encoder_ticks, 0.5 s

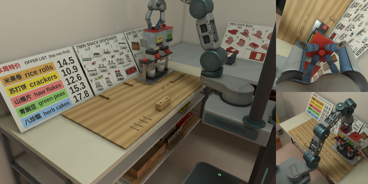R joints 15 -15 16 54 16 104 -5, 609 -50 347, 11 7 -99, 98 -20 9, 34, tips 0 -26 157, 27 0 157, 0 26 157, -26 0 157. Torso joints 581. Base. Camera -143 1101 607, 53 -71 -45, -80 -61 2
2220,1882,2230,2661,2234,3236,1989,34,0,-26,157,27,0,157,0,26,157,-26,0,157,581,0,0,2048

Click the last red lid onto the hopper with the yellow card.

2214,1893,2235,2650,2209,3246,2009,35,0,-27,158,27,0,158,0,27,158,-27,0,158,581,0,0,2048
